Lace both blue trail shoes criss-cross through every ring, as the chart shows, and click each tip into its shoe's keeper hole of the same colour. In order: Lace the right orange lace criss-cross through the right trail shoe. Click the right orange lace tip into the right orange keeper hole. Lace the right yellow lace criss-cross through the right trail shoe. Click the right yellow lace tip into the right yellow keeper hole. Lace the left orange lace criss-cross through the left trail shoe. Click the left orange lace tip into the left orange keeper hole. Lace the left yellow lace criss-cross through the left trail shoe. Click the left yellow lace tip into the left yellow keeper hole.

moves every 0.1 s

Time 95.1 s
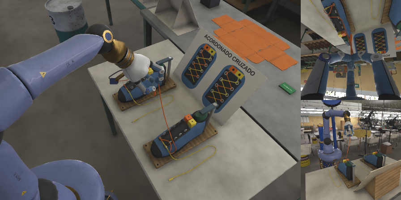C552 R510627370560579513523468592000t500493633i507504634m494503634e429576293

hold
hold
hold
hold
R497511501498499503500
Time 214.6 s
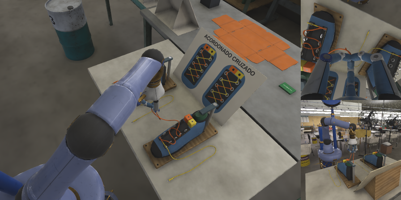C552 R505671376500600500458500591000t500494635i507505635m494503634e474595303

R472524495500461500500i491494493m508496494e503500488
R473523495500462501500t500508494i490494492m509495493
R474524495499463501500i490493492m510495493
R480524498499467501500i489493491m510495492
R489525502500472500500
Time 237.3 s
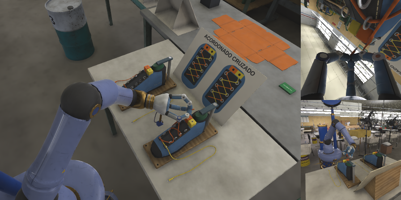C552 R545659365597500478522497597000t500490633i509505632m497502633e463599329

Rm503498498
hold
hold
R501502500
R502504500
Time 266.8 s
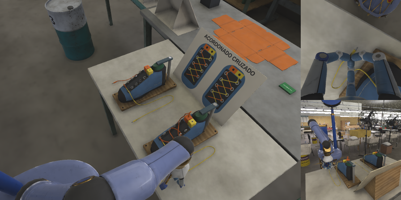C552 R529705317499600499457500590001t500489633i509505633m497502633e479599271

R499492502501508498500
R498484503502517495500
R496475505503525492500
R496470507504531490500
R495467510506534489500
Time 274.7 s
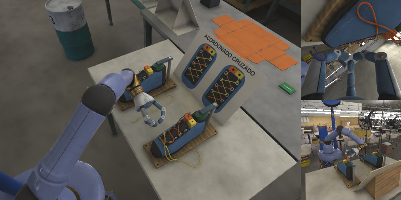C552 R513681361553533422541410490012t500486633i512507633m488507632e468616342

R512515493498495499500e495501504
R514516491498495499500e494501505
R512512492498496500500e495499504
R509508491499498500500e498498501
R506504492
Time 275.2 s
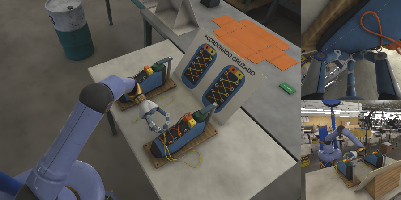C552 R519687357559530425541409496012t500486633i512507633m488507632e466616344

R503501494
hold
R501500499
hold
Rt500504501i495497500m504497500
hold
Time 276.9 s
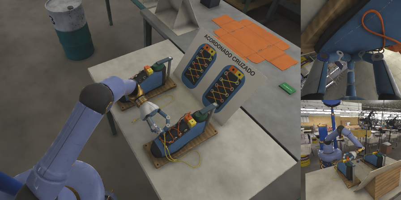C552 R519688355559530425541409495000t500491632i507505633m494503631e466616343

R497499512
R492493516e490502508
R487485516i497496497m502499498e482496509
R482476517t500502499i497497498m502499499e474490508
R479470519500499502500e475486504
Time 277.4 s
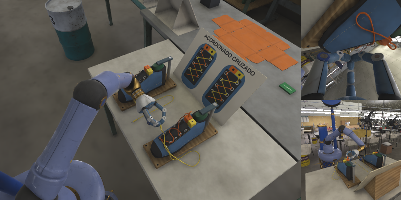C552 R514682363559530425541409495000t500491632i507505633m494503631e459615347

R480463518500496507500
R484456514500492512500
R487446510500486517500t500503498i497496497m503499498
R490437508499482521500i496496496
R491434506498479522500t500504498i495495496m504498497
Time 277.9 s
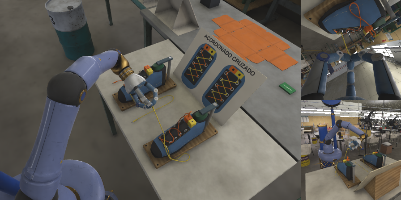C552 R506657371563545437561421506000t500491632i507505633m494503632e450598337

R491434506498477521500t500504497i494495495m505498496
R491434507498475519500t500505497m505497496
R491434507497474518500m506497496
R492434507497472515500
R491434507497471513500
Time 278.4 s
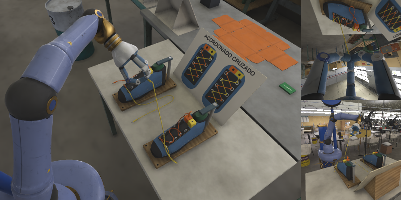C552 R502623375567565465573446541000t500491632i507505633m494503631e441584317

R491435506497471510500
R492435507497470508500
R492435507497469505500
R492436506497469502500
R492440506497470500500
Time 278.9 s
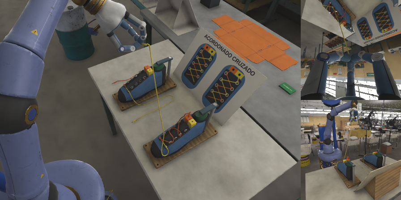C552 R497590380568573500547457577000t500491632i507505633m494503631e437580309

R493446506497474498500
R495460505498480498500
R498474504499487498500
R499487502499493498500
hold
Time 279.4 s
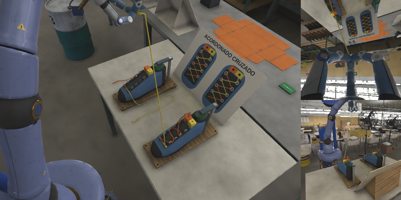C552 R494571382567572519518459589000t500491632i507505633m494503631e438581313

R500499501t500504498i496495497m503499498
hold
Ri496495496
Rt500502498i498496497m501500498
hold
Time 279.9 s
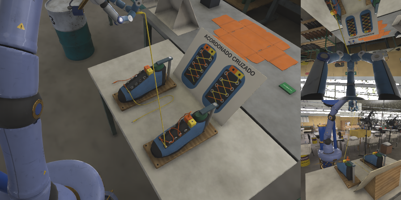C552 R494570382567572519518459590000t500491633i507504633m494503632e438581313

Rm502499499
Ri498497498
hold
hold
hold
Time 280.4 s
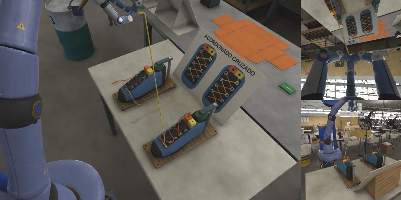C552 R494570382567572519518459589000t500491632i507504633m494503632e438581313

hold
hold
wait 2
R507511501499499502500
R514524503497497503500
R524539505495495505500t500503498m502499498e510498486
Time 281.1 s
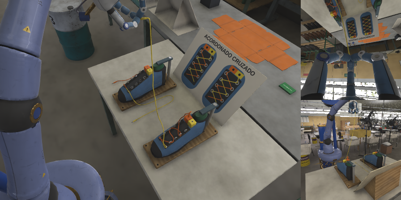C552 R498577383565574519517462591000t500491632i507504633m494503632e438581311

R529550507495494507500t500504498i497496497m503499498e514500489
R533556507494494508500t500504497i496496496m504498497
R533558507494493508500t500505497i495495496
R534559508494492509500i494495495m505498496
R535559508495492509500t500506496m505497496
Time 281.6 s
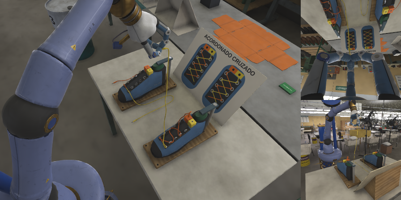C552 R515607387551584517510475596000t500491632i507504633m494503631e447582308

R534559508495492508500
R533559507495492508500
R534559508495492508500
R535559508496492508500
R533559508496492508500
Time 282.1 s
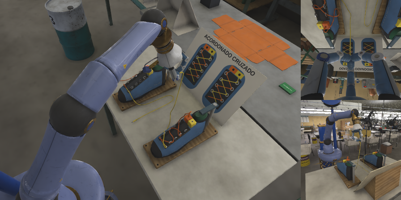C552 R532638392536592515499484599000t500491632i507504633m494503631e463592314

R531560506496492508500
R522562504497493507500e530526506
R510562500498494505500e522517498
R493557494499496503500
R480552490500498502500
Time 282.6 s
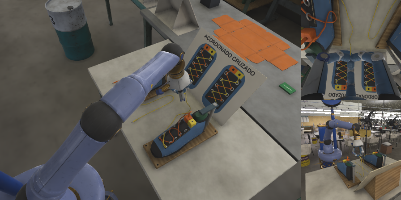C552 R537670392525596514490488599000t500491632i507504633m494503631e476602316

R470547486500499501500
R466545484
R464543484
R464543485
R464544485
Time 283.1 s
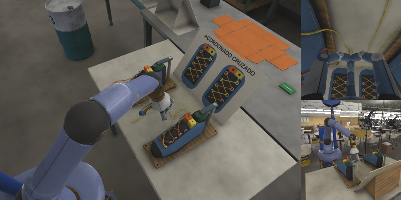C552 R519694384525596514490488599000t500491632i507504633m494503631e471595312

R465542485
R469534486
R474524488
R478515489
R480510488t500504497i496496497m503499498
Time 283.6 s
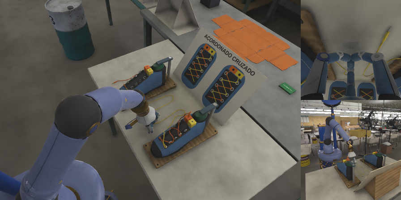C552 R505708377524596514490488599000t500491632i507504633m494503631e466593314

R481508489
R483507490
R489504494
hold
R500500500
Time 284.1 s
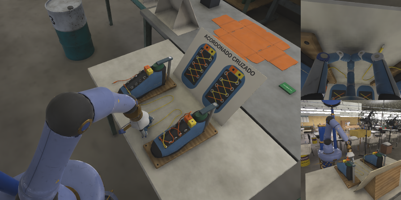C552 R499710374524596514490488599000t500491632i508504633m494503631e462591314

hold
hold
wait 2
Rt500503498i497498498m502499499
Rt500501500i499499500m501500500
Rt500499500i501500500m499500500
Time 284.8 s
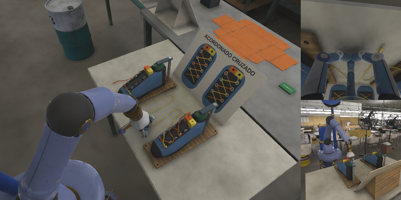C552 R499710374524596514490488599001t500491633i508504633m494503632e462591314

Rt500498500i501501500m499501500
Rt500494500i506503499m494504500
Rm494504501
hold
hold
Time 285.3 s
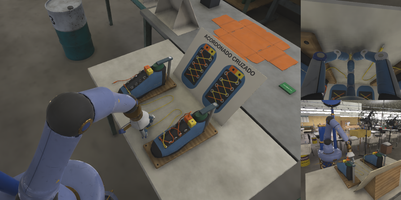C552 R499710374524596514490488599013t500485633i513507632m488507632e462591314

R500498500i500501500
R501492500500501501500
R502488500500505503500m499500500
R505491501500513508500
R509496503498521512500
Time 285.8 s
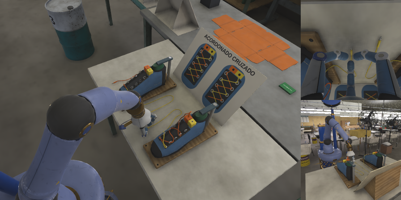C552 R500707374518598511503488599014t500485633i513508632m487507633e463591312

R511499504497527514500
R511500503496528514500
R510501502496525512500e520517506
R508501501497518508500
R504500501498509504500
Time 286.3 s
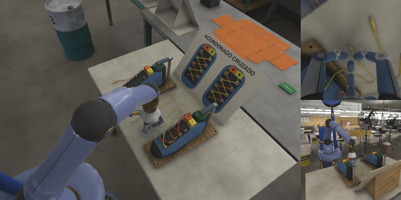C552 R505707375500600500544499590015t500485633i513508632m487507633e473598315

hold
hold
R497506500500499500500
R495511502500498500500
R495513502
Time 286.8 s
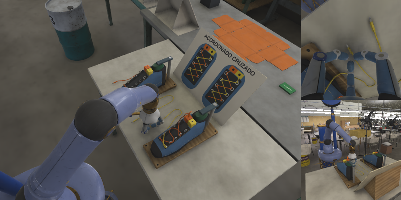C552 R503710376500600500544500590015t500485633i513508632m487507633e474600316

R497511501
R499506500
R500502500
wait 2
R500500500
R500502500
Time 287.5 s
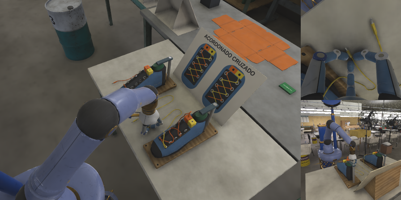C552 R503712376500600500543500590015t500485633i513508632m487507633e474601317

R500503500
R500504500
R500503500
R500500500
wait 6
R500500499t500502500i498499500m502499500
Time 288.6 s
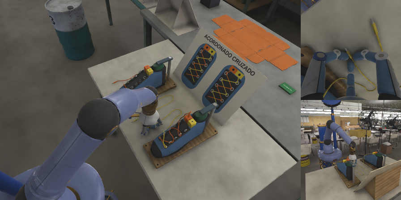C552 R503713376500600500543500590014t500485632i513508632m487507632e475601317

Rt500505500i496497500m504498500
hold
Rt500504500i496497500m504498500
Rt500504500i496498500m504498500
Rt500499500i501500500m504498500
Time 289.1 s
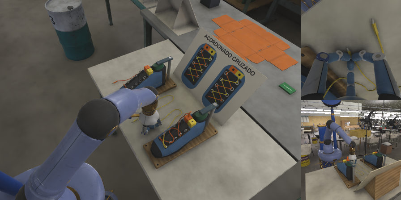C552 R503713376500600500543500590004t500490633i509505633m491505633e475601317

R500501500m505497500
Rm505497499
Rm505497500
Rm505498500
Rm504498500
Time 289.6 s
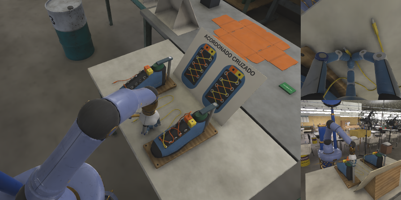C552 R503713376500600500544500590002t500488633i511505633m497502633e475601317

Rt500503499i497499499m502499498
R499501500t500505497i493497496m504498495
Rt500506496i491496494m507496493
Ri492496495m507496494
hold
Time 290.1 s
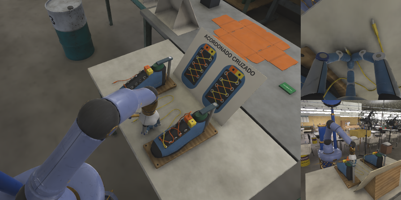C552 R503713376500600500543500590001t500490632i510505632m496501632e475601317

Rt500504498i493497496m506497495
R500499500t500503499i495498497m505498497
R500494500t500502499
R500488500i496498498m504498497
R500481500i497499499m503499498
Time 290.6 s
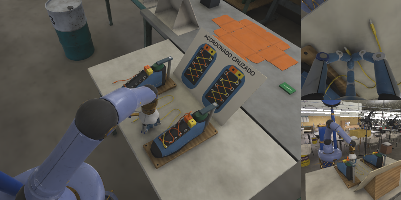C552 R503710376500600500543500590001t500490632i510505632m496502633e474600317

R500478500t500501499
R500484500i497499498
hold
hold
hold
hold
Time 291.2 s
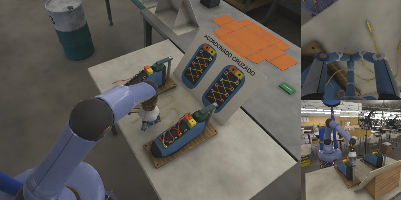C552 R503705376500600500543500590001t500490632i510505633m496502633e472598315

R501491498502492499500
R503479496504484497500
R504466493505476495500
R505459491506469493500
R507457488507466491500t500502499i496498498m504498497
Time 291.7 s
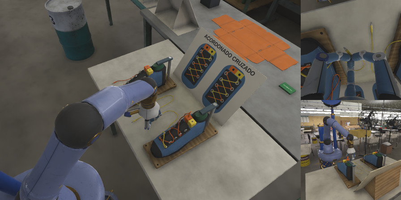C552 R505693374506600508512491599001t500490632i510505633m496502633e467591306

R510458485507465489500
R512463482507464487500t500503499m505498497
R515468479507465485500i496498497
R516472476507466483500
R517473475507467481500t500503498i495498497e474489468
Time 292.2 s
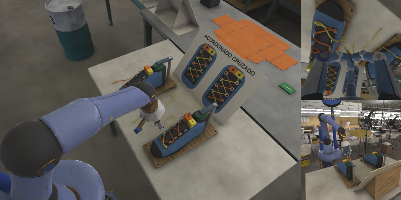C552 R512674364520594529448485584001t500490632i510505633m496502633e453581288

R518474475506468480500e477493469
R519476474504469478500e482496467
R517481476503472478500
R516487480503475479500
R512501487502482484500
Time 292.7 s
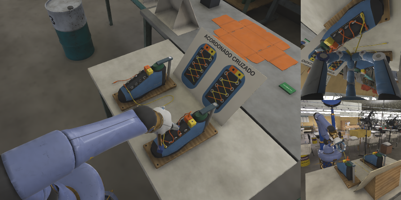C552 R521662353532581549411508546001t500490632i510505633m496502633e446580271

R508516495501489490500
R503529503501495495500
R501533506
R500532507
R500527506
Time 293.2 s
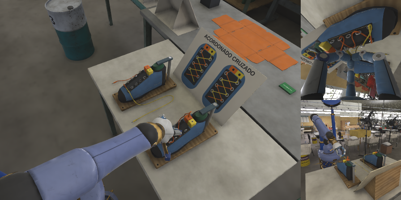C552 R523675354535576554408516536001t500490632i510505633m496502633e456584268

R500516503
hold
hold
Rt500502499i497498498m504498497
hold
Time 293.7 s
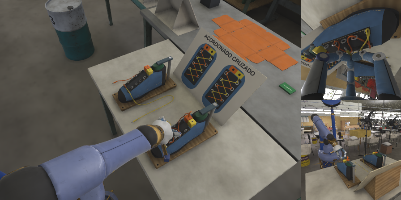C552 R523679355535577554408516537001t500490632i510505633m496502633e458584270

hold
hold
R501501500501501500500
R502503501502502499500
R503504501503503499500
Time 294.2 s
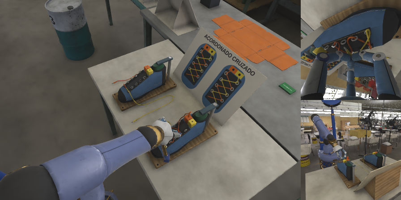C552 R524680355536575555409516539001t500490632i510505633m496502633e458584271

R504504501504503499500
R503504501503502500500
R502504501
R502503501
R502502499
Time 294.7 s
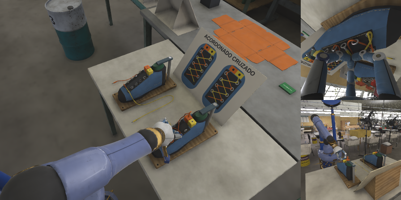C552 R525682355538573556410514541001t500490632i510505633m496502633e460586271

R502501498
R502500497
R503500497
R503500497
R503501496
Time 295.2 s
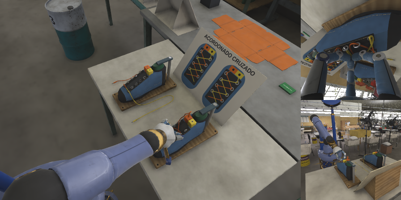C552 R527683354538573556410515541001t500490632i510505633m496502633e461586270

R503501496
R503500497
R503498497
R502498497
R502499496
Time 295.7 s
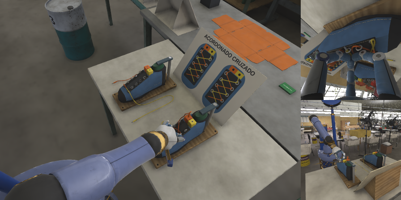C552 R528682352538573556410515541001t500490632i510505633m496502633e462587268

R502499497
R502499497
R501500498
hold
Rt500501499m502499498
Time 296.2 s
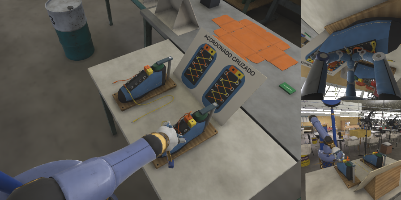C552 R529682351538573556410515541001t500490632i510505633m496502633e462587267

Rt500499500i499500499m498502499
Rt500497500i501501499m494504499
Rt500497500i502501500m493504500
Rm494503500
hold
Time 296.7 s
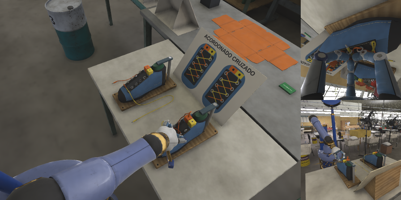C552 R529682351538573556410515541010t500487633i511506633m489506632e462587267

hold
hold
hold
hold
hold
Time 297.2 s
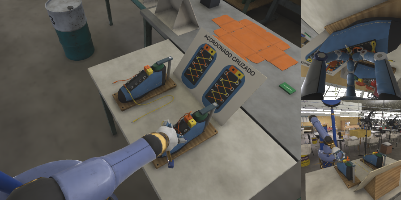C552 R529682351538573556410515541010t500487632i511507633m488507632e462587267

hold
hold
hold
hold
R498494499
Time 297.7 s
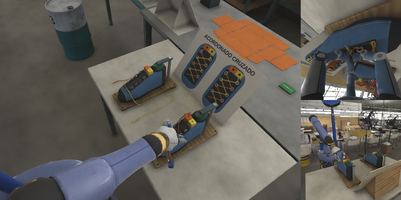C552 R528682351538573556410515541010t500487632i511507633m488507632e462587267

R496489497500499500500t500499500i501501500
R496487494500495501500
R497487492501489503500m499501500
R502491489504478504500e527542441
R506496485508469504500e542569430
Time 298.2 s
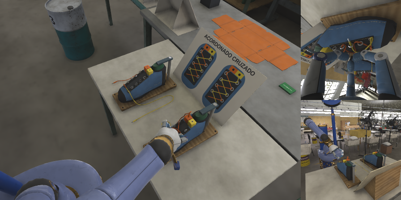C552 R527676347522573565403510521013t500486632i512507633m488507632e464594252

R510500482514464504500e548592434
R510502483518463504500e547608449
R511505486522466505500e545622470
R512509488524471506500e538623493
R510510491523478506500
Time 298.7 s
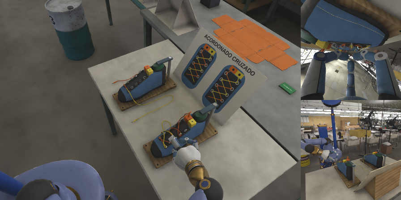C552 R531677340473545585406507467013t500486632i512507633m487508632e486648231

R507509494518484505500
R503505497511491503500e511547515
Re504532508
hold
hold
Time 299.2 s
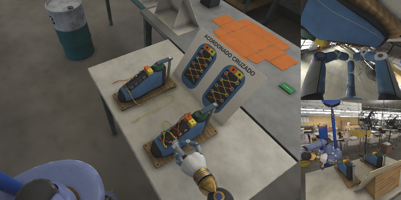C552 R532678338463532587410508458013t500486632i512507633m487508632e491669236

R500507507499502504500
R500512514498505508500
R499513516497505508500
R498510513498503505500
R497506510499502503500
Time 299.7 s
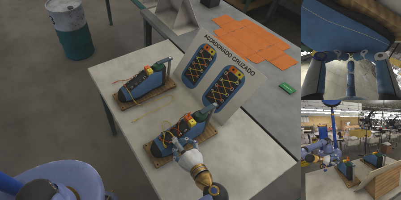C552 R532683344464531588407498463013t500486632i512507633m487508632e492670237

R496503508
R497501505
hold
hold
Rt500503500i498498500m502499500
Rt500505500i496497500m504498500
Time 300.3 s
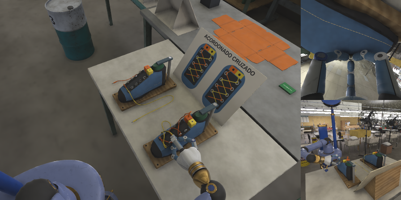C552 R531684346465531588407497464010t500487632i511507632m488507632e492670237

hold
Rt500504500i496498500m504498500
Rt500499500i501500500m504498500
Rm504498500
Rm504497501
